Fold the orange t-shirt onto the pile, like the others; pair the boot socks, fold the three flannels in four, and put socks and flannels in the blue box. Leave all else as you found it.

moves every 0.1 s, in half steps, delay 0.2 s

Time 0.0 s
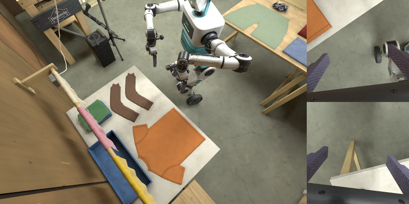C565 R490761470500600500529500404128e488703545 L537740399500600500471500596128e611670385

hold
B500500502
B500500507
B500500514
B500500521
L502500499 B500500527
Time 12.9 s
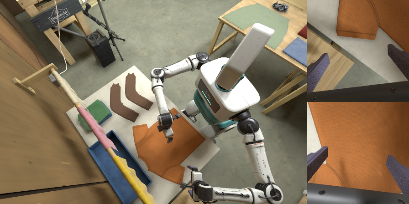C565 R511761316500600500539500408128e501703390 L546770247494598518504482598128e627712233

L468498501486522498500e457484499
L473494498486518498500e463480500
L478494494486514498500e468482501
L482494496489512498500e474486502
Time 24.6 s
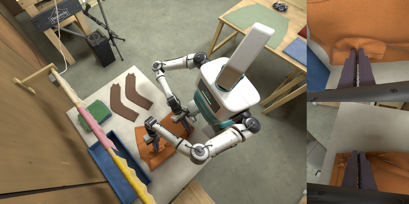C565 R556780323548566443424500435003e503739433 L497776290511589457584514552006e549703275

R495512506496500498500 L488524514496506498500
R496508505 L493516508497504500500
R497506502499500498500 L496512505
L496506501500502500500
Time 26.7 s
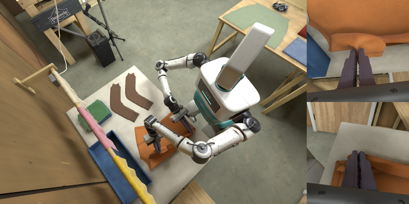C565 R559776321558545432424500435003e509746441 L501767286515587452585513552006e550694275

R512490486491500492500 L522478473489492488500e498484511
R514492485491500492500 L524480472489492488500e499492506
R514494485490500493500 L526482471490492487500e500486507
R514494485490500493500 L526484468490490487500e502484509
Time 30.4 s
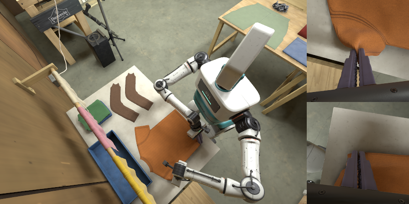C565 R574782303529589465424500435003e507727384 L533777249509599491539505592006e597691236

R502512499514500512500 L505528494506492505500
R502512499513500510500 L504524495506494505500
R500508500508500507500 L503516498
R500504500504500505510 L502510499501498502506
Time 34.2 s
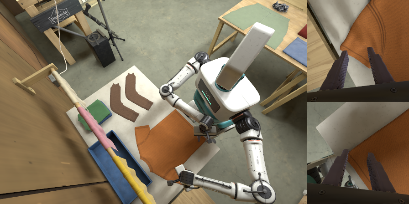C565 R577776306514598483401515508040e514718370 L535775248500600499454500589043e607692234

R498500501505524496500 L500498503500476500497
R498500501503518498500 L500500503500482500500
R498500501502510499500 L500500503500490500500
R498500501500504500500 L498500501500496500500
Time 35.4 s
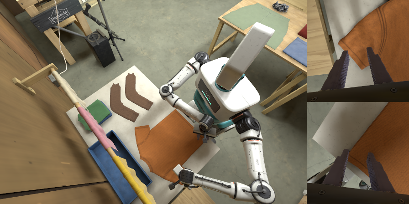C565 R576776306513598484407518531040e514719370 L534775249500600499435501576040e606692234

R495500504500502500500 L491500504 B500500510
R494500505500502500500 L488500507500504500500 B500500514
R492500503500504500500 L484500509 B500500517
R490500503500506500500 L480500513500504500500 B500500519
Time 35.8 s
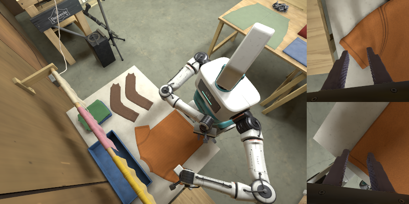C565 R577776306513598484406518531040e514719369 L535775248500600499434501575040e607692234

R486500505500506500500 L474500515500506500500 B500500520
R483500508500506500500 L470500517500508500500 B500500521
R483500508500508500500 L469500518500508500500e467490509 B500500521
R483500508500508500500 L469500518500508500500 B500500521
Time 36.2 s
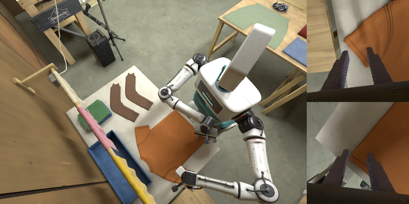C565 R578776306514598484406518529040e513719365 L538775247501600499432501574040e610691236

R482500509500508500500 L467500519500508500500 B500500520
R482500509500508500500 L467500519501506502500 B500500518
R484500509502506499500 L469500518501506502500 B500500515
R486500508502506499500 L472500516500508500500 B500500512
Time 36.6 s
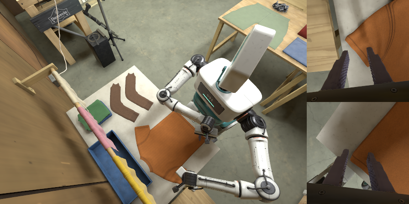C565 R578776305514598484406518528040e510719362 L539775246501600499432501574040e611690238

R486500505500506500500 L475500514500506500500 B500500509
R491500504500504500500 L480500513500504500500 B500500505
R492500503500504500500 L484500509500504500500
R492500503 L488500507
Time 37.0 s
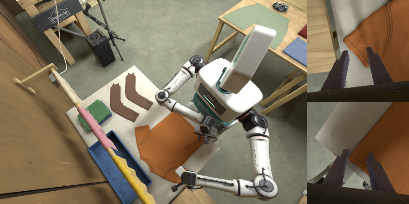C565 R578776306514598484406518529040e508720361 L537775247500600500433500574040e610690239

R494500502500502500500 L491500504500502500500
L495500504
hold
hold
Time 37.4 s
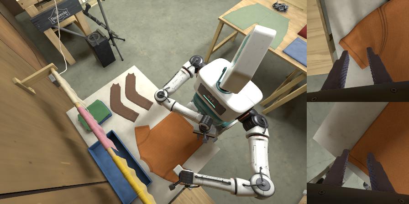C565 R576776307514598484407518531040e507720362 L535775249501600500434501576040e607690240

R501500502501504502500 L502500499500496500500
R502502503504510502497 L503502498500490500497
R506506505508520504500 L505506496500482500500
R509508508511528504500 L506508495500476500500
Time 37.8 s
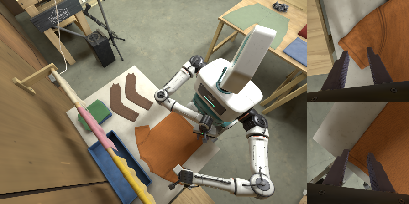C565 R576776307513598484407518532040e507720361 L534775249501600500434501575040e607690240

R509510508512530506500 L506512495500474500500
R508514507512530506500 L505514496500472500496
R506516505512530506495 L503518498500472500500
R505516506511530504500 L503518498500472500500
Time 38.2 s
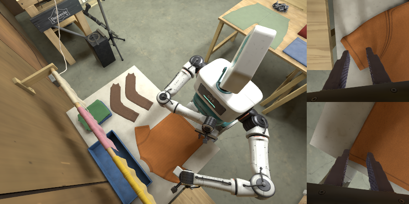C565 R578778308508599490414512550038e511719357 L536777248501600500422501563037e608691240

R502520503510526503500 L503520498500476500500
R500522500508520504500 L502522499500478503500
R500522500505516504500 L500524500500482503500e496502501
R500520500502512503500 L500524500500486500500
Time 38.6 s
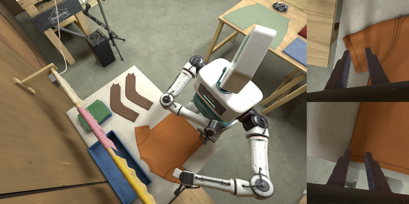C565 R579781309503600497427504568033e516720354 L536781247501600500411501546033e608693239

R498516501501508502500 L497516500500492500500
R500510500501504502500 L500512500500494500500
hold
hold
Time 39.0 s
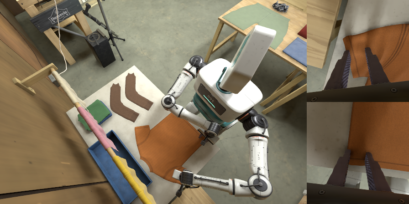C565 R579786309500600500434500575033e517722353 L536786247500600500407500536033e607694240

hold
R500502500 L500500500
R500504500 L500504500
R500506500 L500506500
R500506500 L500506500
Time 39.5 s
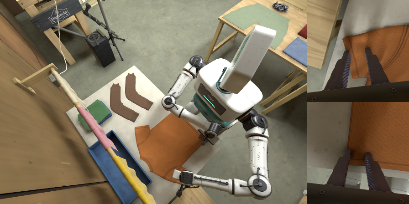C565 R579786309499600500434500576033e518722353 L536786247500600500406500534033e607694239

R500506500 L500506500
L500508500
hold
L500506500
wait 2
R498506501500500500495 L498506501500500500495
hold
R497506502500500500490 L497506502502500499490
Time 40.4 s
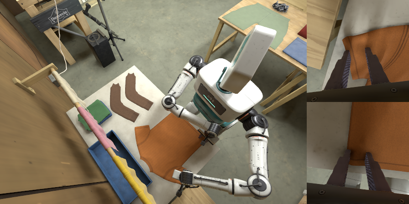C565 R579787309499600500434500576032e518722352 L536787247500600500406500534033e607694239

R495506504 L494506502
R495506504500500497496 L494506502500500500490
R495506506 L497506502500500500495
R496506505500502500495 L497506502500500500490
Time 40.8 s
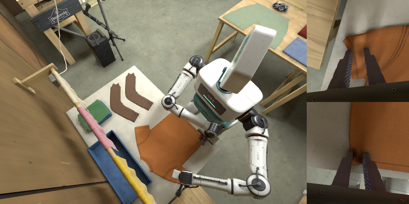C565 R579787310499600500434500575022e518722353 L536787248500600500406500534023e606694240

R495506504 L496506501
R495506504500500500496 L496506501500500500497
hold
R495506504501500502497 L497508502501500502497
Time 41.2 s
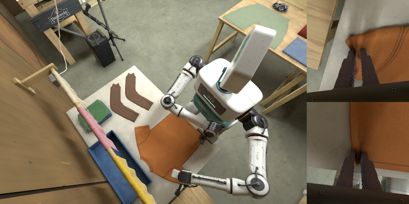C565 R578787310500600500435500576014e516723354 L535787248500600500406501534013e605694240

R496506505 L495506504
R496506505 L497506502
R495506506 L496506501
L497506502
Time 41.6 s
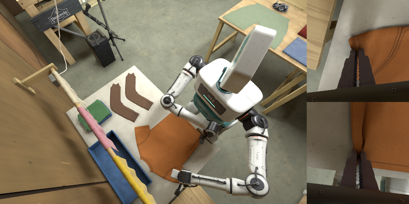C565 R577787311500600500435500576006e516722354 L534787248500600500406500534005e605694240

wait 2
R497508502
hold
R497506502
hold
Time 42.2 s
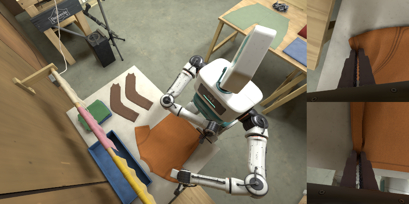C565 R577787311500600500435500576006e515722354 L533787248499600500406500534005e604695240

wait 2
Le502522496
Le507538492
Le513550490
Le510544493
R497506502500500500500 L500502500499502498500
R497504502499500498500 L498496501499502498495
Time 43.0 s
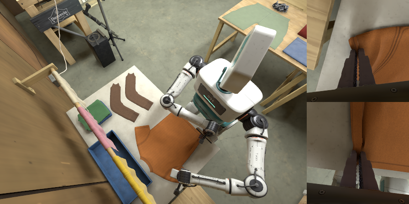C565 R577787312500600500435500576006e515723354 L533787249499600500406499534005e605700239

R495498504496500495500 L493486508498504497500
R494492505492500493500 L488472514495506496500
R495488506491500492495 L484462519493506498500
R495486506491500492500 L484460519493508498500
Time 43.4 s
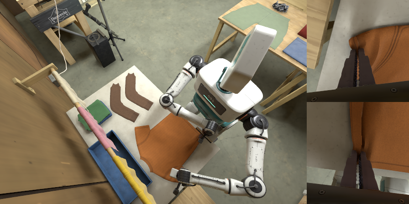C565 R576787312501600498435502576006e514723356 L533785249501600499407501536005e605702239

R495486506488500491500 L483462520494508495500
R495486506488500491500 L481462522492508493500
R493486508490500490500 L481464524491508494500
R493486508489500488500 L480464523492510496500
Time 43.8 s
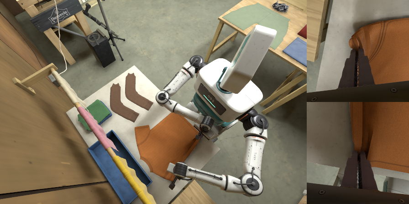C565 R575784313507599492435511576004e508723362 L530778253503600494409505541004e599698242

R493486508486500488500 L478466524492510496500
R493486508486500488500 L478466527491510494500
R492488509486500488500 L478470527491512494500e460476530
R492490509486500488500 L478476527491512494500e462470533
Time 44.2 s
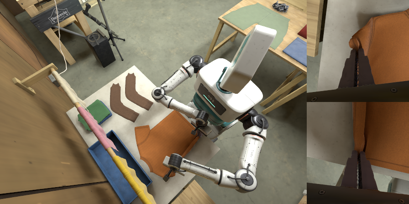C565 R574781315515597483437522574004e502725370 L525770258506599488412511546004e592694246

R492492509486500488500 L478480527489510496500e462478533
R493492508486500488500 L478482527491510494500
R493494508486500488500 L478488527491510494500
R493496508488500487500 L478492527491512494500
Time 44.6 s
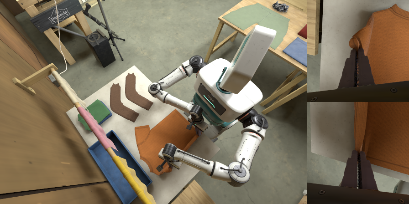C565 R572778317523593473439536571004e496728381 L520764264509598480417518552004e583689253

R492496509486498488500 L478496527489512496500
R492498509486500488500 L479500526489510496500
R493500508486500488500 L478504527491510494500
R493500508486500488500 L478508527491512494500
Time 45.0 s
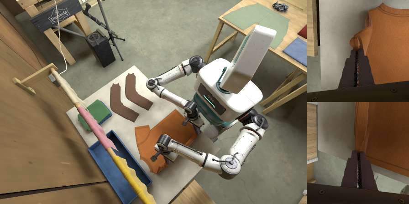C565 R570777319533587462443550566004e493732393 L515761270511595471423527557004e575688260

R492502509486500488500 L478512527491512494500
R492504509486500488500 L478516527489510496500
R492506509485500486500 L478520527489510496500
R493508510486500488500 L479526528491512494500
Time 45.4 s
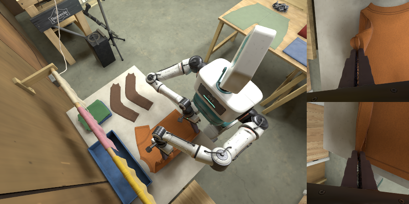C565 R569777320539580454448560561004e492737407 L510762276512593464428533561004e568689268

R494508509486500488500 L479528526491512494500
R495508506487500490500 L480528523492510496500e472516546
R495510506489500488500 L481530524492508496500
R493510508489500488500 L482532523492508496500
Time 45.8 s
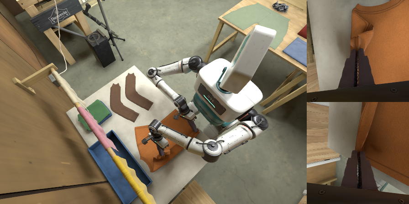C565 R567778323547569445455572552004e494740422 L505768282513589455436542564004e561693278

R493510508488500491500 L483534520492510496500
R495510506490500493500 L483532518493510498500
R496510505491500492500 L486530518493506498500
R496508505492500493500 L488528514493506498500
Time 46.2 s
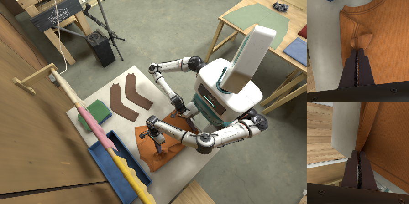C565 R566780324552560440461580546004e496741432 L501775287513585449441548565004e556698288

R495506504494500495500 L491522512
R498504501 L495514506499504498500
R498504501499500498500 L497508502
hold
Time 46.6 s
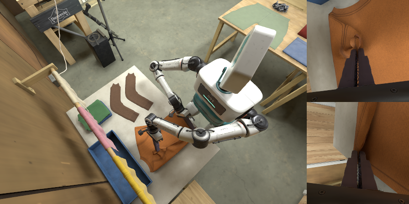C565 R565782325555554436465584541004e498741437 L498781290513583445445552565004e554704295

R500500500
hold
hold
hold
hold
